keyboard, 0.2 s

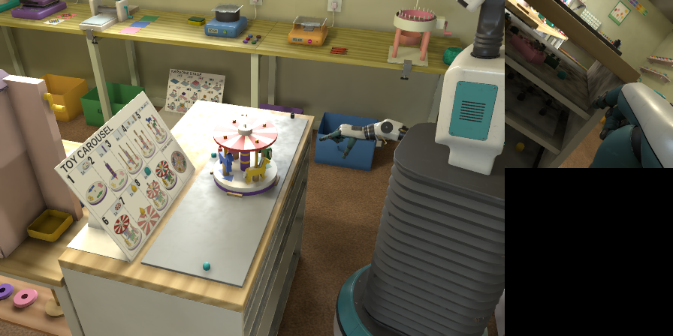R 322 960 1490, -56 82 13, -80 -58 19, 72, tips 15 -12 123, 16 106 124, 6 44 74, -10 40 66, -21 39 59. Base. Camera 1652, 0 58 81, 100 0 0

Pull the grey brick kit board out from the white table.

> a4 f1 w2
